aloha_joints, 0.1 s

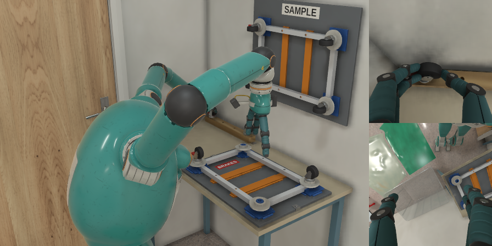R joints -4 140 51 101 139 -95 -46, 366 -243 1190, 0 0 -100, 0 100 0, 126, tips 0 -75 146, 12 74 147, -12 74 147. L joints 58 103 -100 56 30 20 -172, 415 847 882, 67 35 -66, 46 -89 -1, 37, tips 0 27 144, 12 -27 146, -12 -26 146. Torso joints 445. Base. Camera 54 -1303 1691, 9 92 -38, 99 -11 -3
[1.009, 1.792, -1.739, 0.984, 0.525, 0.340, -3.000, 0.29, 0.000, 0.027, 0.144, 0.012, -0.027, 0.146, -0.012, -0.026, 0.146, -0.075, 2.442, 0.882, 1.769, 2.421, -1.653, -0.803, 1.00, 0.000, -0.075, 0.146, 0.012, 0.074, 0.147, -0.012, 0.074, 0.147, 0.445, 0.000, 0.000, 0.000]

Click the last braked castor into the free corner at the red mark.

[1.085, 1.843, -1.763, 1.014, 0.374, 0.340, -2.872, 0.17, 0.000, -0.011, 0.125, 0.012, 0.006, 0.132, -0.012, 0.003, 0.134, -0.073, 2.440, 0.882, 1.770, 2.420, -1.654, -0.803, 1.00, 0.000, -0.075, 0.146, 0.012, 0.074, 0.147, -0.012, 0.074, 0.147, 0.446, 0.000, 0.000, 0.000]
